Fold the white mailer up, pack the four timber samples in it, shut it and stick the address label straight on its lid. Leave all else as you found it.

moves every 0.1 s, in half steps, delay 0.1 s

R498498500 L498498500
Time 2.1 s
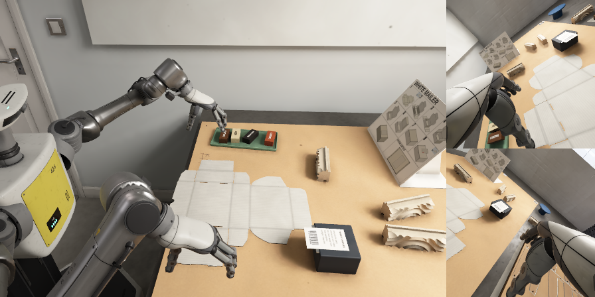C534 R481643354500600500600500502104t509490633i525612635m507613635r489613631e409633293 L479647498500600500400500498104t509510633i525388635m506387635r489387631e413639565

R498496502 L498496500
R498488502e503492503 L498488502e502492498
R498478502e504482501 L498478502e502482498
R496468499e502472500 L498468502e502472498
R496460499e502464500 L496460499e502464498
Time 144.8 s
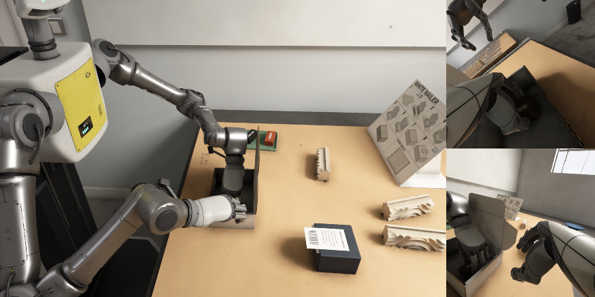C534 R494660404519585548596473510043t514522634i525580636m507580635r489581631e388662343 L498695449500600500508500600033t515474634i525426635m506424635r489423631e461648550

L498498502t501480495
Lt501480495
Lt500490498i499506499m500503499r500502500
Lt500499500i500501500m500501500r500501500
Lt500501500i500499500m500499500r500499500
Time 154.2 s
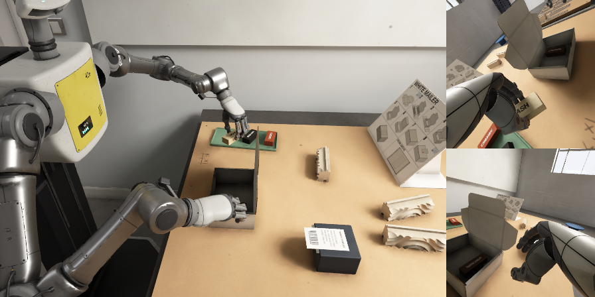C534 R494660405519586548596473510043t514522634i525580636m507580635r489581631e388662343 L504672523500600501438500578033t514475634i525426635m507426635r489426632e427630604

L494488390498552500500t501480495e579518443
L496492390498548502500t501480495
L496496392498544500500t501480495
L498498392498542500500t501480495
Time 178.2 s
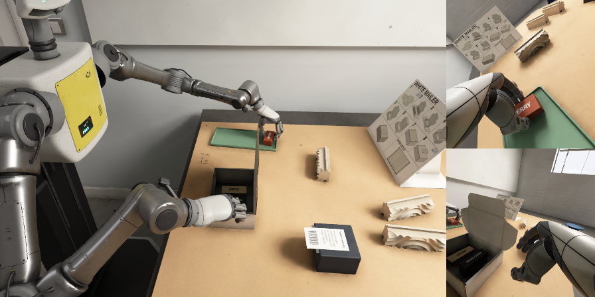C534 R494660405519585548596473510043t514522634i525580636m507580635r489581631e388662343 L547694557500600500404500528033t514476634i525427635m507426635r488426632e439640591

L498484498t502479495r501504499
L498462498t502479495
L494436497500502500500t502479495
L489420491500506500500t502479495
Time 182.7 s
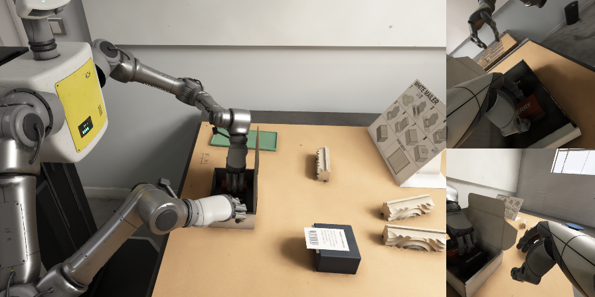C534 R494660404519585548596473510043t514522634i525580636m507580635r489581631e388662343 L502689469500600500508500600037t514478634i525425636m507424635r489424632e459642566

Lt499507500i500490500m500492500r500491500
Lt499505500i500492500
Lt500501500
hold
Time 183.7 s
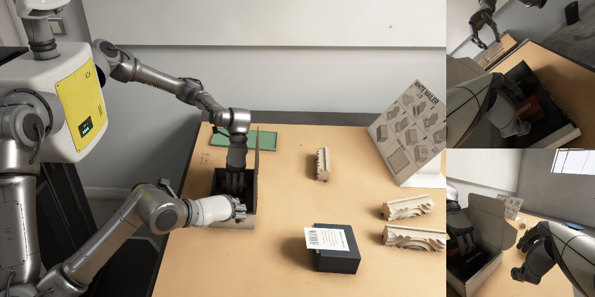C534 R494660404519585548596473510043t514522634i525580636m507580635r489581631e388662343 L502686469500600500508500600051t513483634i525416636m507416635r489415632e459640567

L498424498498490496500
L496428496493478489500
L494452497488462481500e468528519
L491470495486450473500e447560511
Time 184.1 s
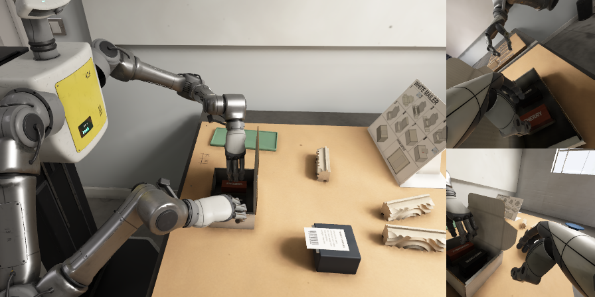C534 R494660404519585549596473510043t514522634i525580636m507580635r489581631e388662343 L502673468508600496492504600051t513483634i525416636m507416635r489415632e457640571

L491478493483446471500e437580494
L491478489483444471500
L491480489483444471500
L493480489485444469500
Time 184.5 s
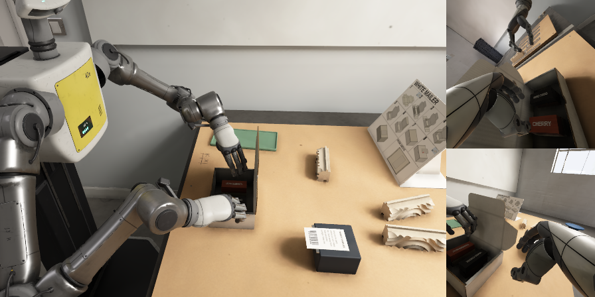C534 R494660404519585548596473510043t514522634i525580636m507580635r489581631e388662343 L502668466530595492456521587051t513483634i525415636m507416635r489415632e444657567

L493482489485446469500
L491486491490458475500
L494492497495478486500
hold
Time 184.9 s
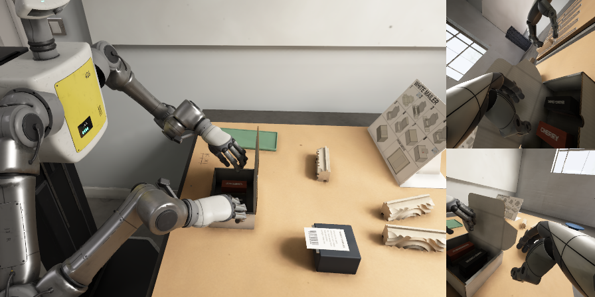C534 R494660404519585548596473510043t514522634i525580636m507580635r489581631e388662343 L501664464546588496438536570051t513483634i525415636m507416635r489415632e433670555

hold
hold
hold
hold
L498502500
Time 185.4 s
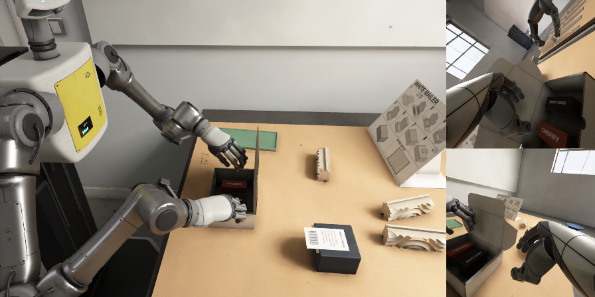C534 R494660404519585548596473510043t514522634i525580636m507580635r489581631e388662343 L502664465547588496438536569051t513483634i525415636m507416635r489415632e433670555

L498502500
hold
hold
R498494502 L498494502
R498480502e502484502 L498480502e502482498
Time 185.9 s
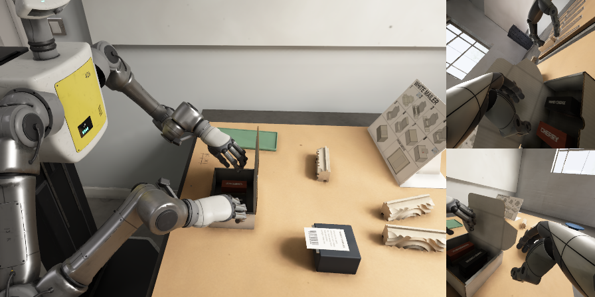C534 R494660404519585548596473510043t514522634i525580636m507580635r489581631e388662343 L502665464547588496438536570051t513483634i525415636m507416635r489415632e433671555

R498464502e502466502 L498464502e502464498
R498454502e502456502 L498454500e502454498
R498456502e500458502 L496456500e500456498
R498464500e500464502 L498464502e500464498
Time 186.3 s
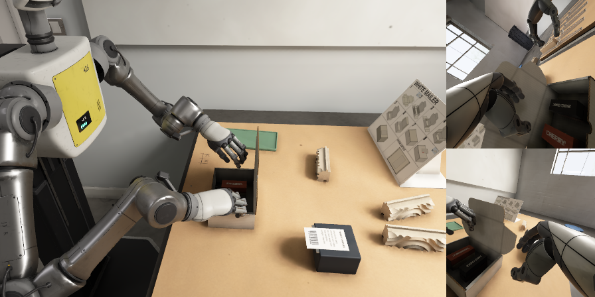C534 R494652404519585548596473510043t514522634i525580636m507580635r489581631e388654343 L502657464547588496438536570051t513483634i525415636m507416635r489415632e433662555

R498482500e500480502 L498482502e500480500
hold
hold
R498496502
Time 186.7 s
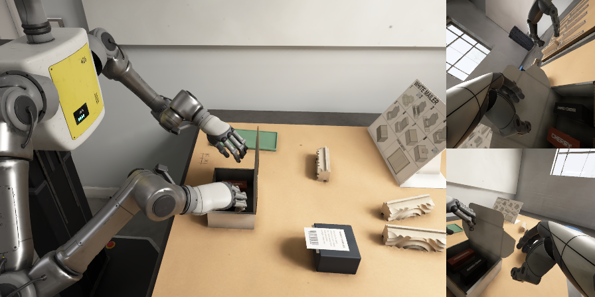C534 R494649404519585548596473510043t514522634i525580636m507580635r489581631e388651343 L502654464547588496438536570051t513483634i525415636m507416635r489415632e433660555

hold
R498498502t500501500i500498500m500499500r500499500 L498500502498498498500t500501500m500499500
R508504503504500502500t501505500i500494500m500495500r500496500 L501512508487484491500i500499500m500498500r500499500
R518514504508500503500 L503528514472466482500
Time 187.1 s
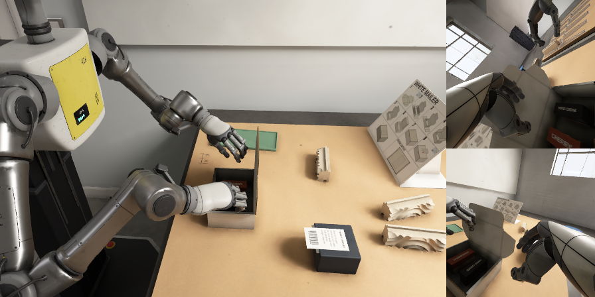C534 R495650404519585549596473510039t514523634i525578636m507578635r489580631e388651344 L502655465549587495436540565052t513483634i525415636m507415635r489415632e429662554

R527522506512500503500t501504500i500494500m500495500r500496500 L503536516462456475500t500501500
R535526507512500505500t501503500i500496500m500496500r500496500 L501540516461454471500
R543532506514498505500t500503500r500496500 L503544516461452471500e367544428
R551534505517498507500t500507499i500495499r500497500 L505548514463454473500e413524450
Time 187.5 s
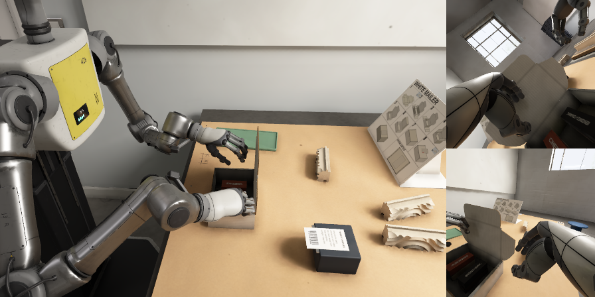C534 R502655406515581557597476509028t515528634i525572636m507573635r489574631e393653346 L504663468565575491429565528054t513484634i525415636m507414635r489414632e401675541

R559530505516498505500t500499500i500499500r500500501 L516552505472468478500e477506486
R563524504514496503500t499500500r500499500 L528554499484482483500e525494512
R565518504510494503500i500502500r500499500 L532548497493492489500e537492515
R564514502508494501500 L524540498e527494506
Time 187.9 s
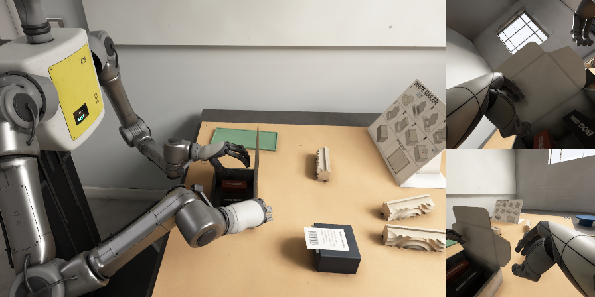C534 R516661407510574566597479510026t515529634i525571635m507572635r489573631e403651349 L509673468575565494435576507054t513484634i525415636m507414635r489414632e401675541

R558508501508494499500 L512530497e514498501
R553506505508494499500 L502522500
R536502519 L498516502500500502500
R519500530 L500514502
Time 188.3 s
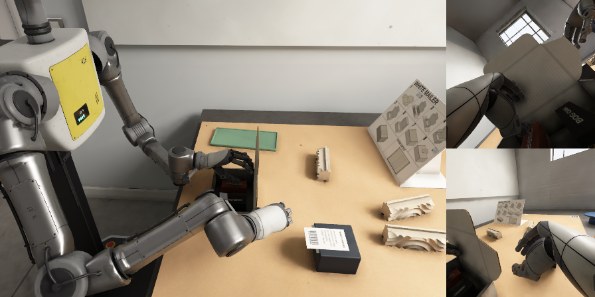C534 R527663408507570571597478513026t515529634i525571635m507572635r489572631e414649351 L511679467575565494435576507054t513484634i525415636m507414635r489414632e402675541

R505500532500500500500 L500514502498500504500
R501498528 L498514502
R500498518 L500510502500500502500t499504500
Lt499507501
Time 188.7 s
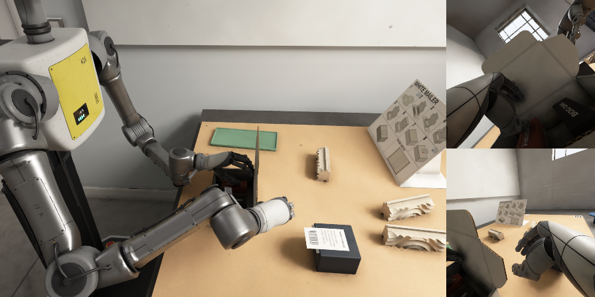C534 R527663414506570571597478513026t515529634i525571635m507572635r489572631e416650354 L511681468574567493434575506047t514478633i525415636m507414635r489414632e402675540

Lt498509501
Lt498511501
Lt498513501
R498498504 Lt498514501
R495498514 L500512502t497515501
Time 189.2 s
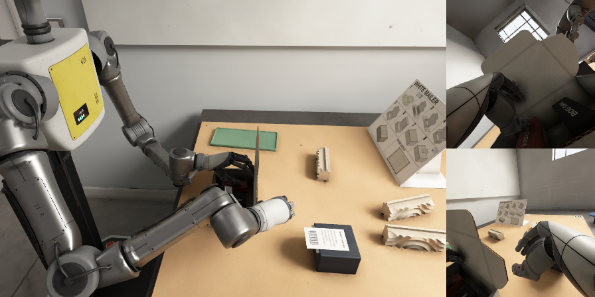C534 R528663414507570571597478513026t515529634i525571635m507572635r489572631e416650354 L511681467574567493434574506047t514478634i525415636m507414635r489414632e402675540

R490498525 L500518502t497516501
R480498522 L498518502t497518501
R471498515 Lt497521500
R467500509500502502500 Lt496524500
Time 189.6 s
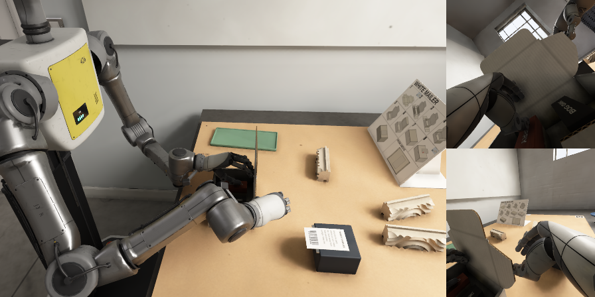C534 R524663418507570571597478513026t515530634i525571635m507572635r489572631e413652355 L511681468574567493434574506044t515474633i525415636m507414635r489414632e402675540

R467500509500504504500 Lt496526500
R469500515501508508500 Lt495528500
R470498521501512514500t500499501 L502514502t495530500m499500500
R474498524502518518500t500498501 Lt495531499
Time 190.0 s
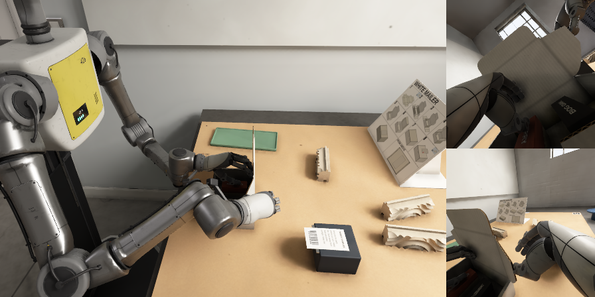C534 R517663420507571571598484507024t515532634i525571635m507572635r489572631e408655357 L511681468574567493434575506045t514476633i525415636m507416635r489414632e402675540

R481498530502520520500 Lt495532499m499498500
R489498535504518518500 Lt495533498
R495496537503510512500t499497500
R501494538506502501500 Lt495533498m501498501
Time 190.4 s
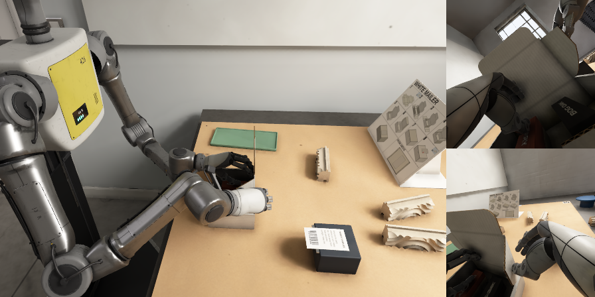C534 R514663426507570571600495495026t515530634i525571635m507572635r489572631e407660363 L511681467574567493433574506047t514478633i525415636m506414635r489414632e402675540

R507492537509494493500 Lt495531498
R507494533512484481500 Lt495529498m501500500
R505494534511476471500 Lt496527498
R505494530509470463500 Lt496525499
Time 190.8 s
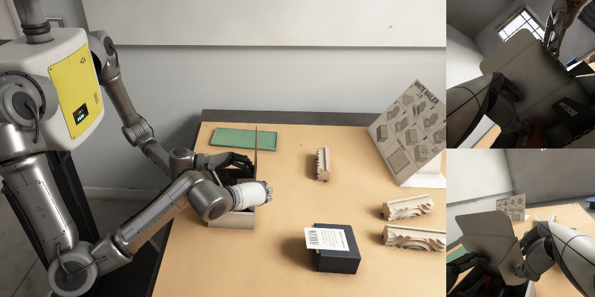C534 R516661433507564577598483505028t515528634i525571635m507572635r489572631e408660364 L511681467574567493433574506047t514477632i525415636m507414635r489414632e402675540

R504492526506470461500t500501500 Lt496523499
R503494516504482474500r500499500 Lt497521499
Rt501508499i500497500m500498500r500496500 Lt497520499
Rt501510498i500496499r500495500 Lt497519500
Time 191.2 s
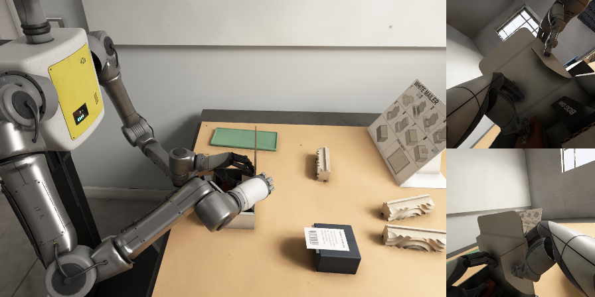C534 R516660436508560579592465518028t515527634i525572635m507572635r489571631e409657360 L511681468574567493433574507046t514476631i525415636m507414635r489414632e402675540

Rt501509498r500496500
Rt501509498i500495499m500498499r500497500
Rt500507498
R500500502500502502500t500509498i499493498m500498499
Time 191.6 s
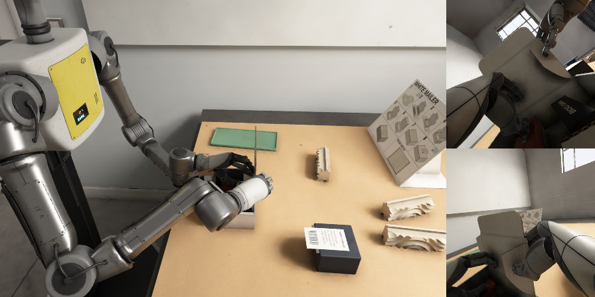C534 R516660436508560579592465518022t515531634i525570635m507569634r489566631e409657360 L511681468574567493433574507046t515476630i525415636m507414635r489414632e402675540

R500500504501504506500t500510498
R502500504501506508500t500510498i499493498m500498500
R502500504501506508500t500510497i499492498r500499500
R500502504501506508500t499507498i500494499
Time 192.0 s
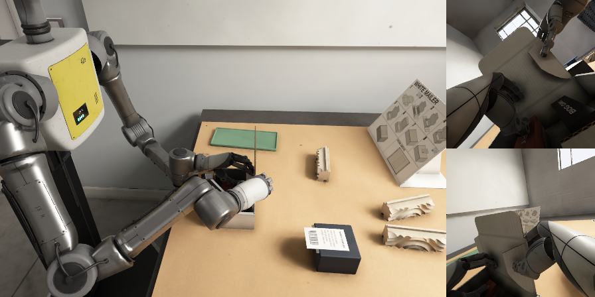C534 R517660437508560580594469514015t516536633i524567634m507567634r489566631e409658362 L511681468574567493433574506046t515476630i525415636m507414635r489414632e402675540

R500502504501506508500t499505499r500499500
R503502506501506508500t498505499i500495499m500499500
R503502506501506510500t498506499i499494499 Lm499500500
R501502506501508510500t498507498
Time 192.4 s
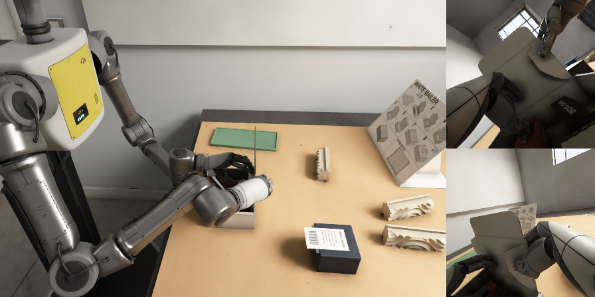C534 R517661437507560580596475509011t517538633i525565634m507566634r489565631e409660365 L511681468574567493433574506046t515476630i525415636m507414635r489414632e402675540

R501500506501508508500t498507498i499494499m500498500r500498500
R501500508501506508500t498507498i500494498m500497500r500497500
R503502508501506508500t498506498
R501502506499504508500t497506498i500495498r500498500 Lm501500500
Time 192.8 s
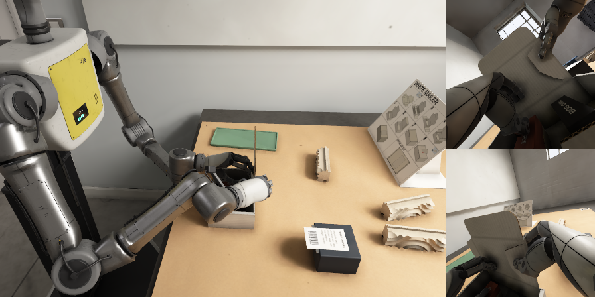C534 R518661437508559580598481504006t517541632i525562634m507563634r489562631e409661368 L511681468574567493433574507046t515476630i525415636m506414635r489414632e402675540

R501500506498502504500t497506498i499496499m500499499
Rt497505499
Rt497506499m500499500
R498500504t497506499
R498502502500502502500t498503499i500498499
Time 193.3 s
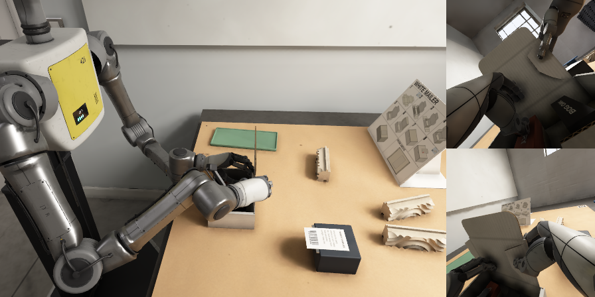C534 R518661437508560580599483503005t517541633i524562634m507562634r489561631e409662368 L511681468574567493433574507046t515476630i525415636m507414635r489414632e402675540

R500502496501504506500t500500499i500499500
R495502488499506508500t500499500i500501500m500501500r500501500
R490502481495508511500t500499500m500502500
R488500473491508511500t500499499i500500499r500502500
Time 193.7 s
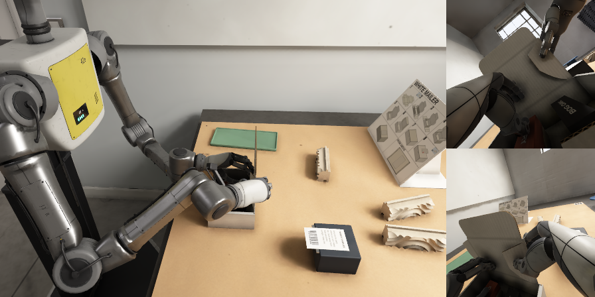C534 R517662435508561579599489499010t517538633i525565635m507564634r489562631e408662368 L511681468574567493433574506046t515476630i525415636m507414635r489414632e402675540

R489500469489510513500t500500499i500499499m500501499r500502500
R488500461487508511500t499496499i500503499m500505499r500505500 Lm499500500
R487500451489504507500t499492501i500506500m500508500r500510500
R487498447492500503500t498491502i500507501r500510500
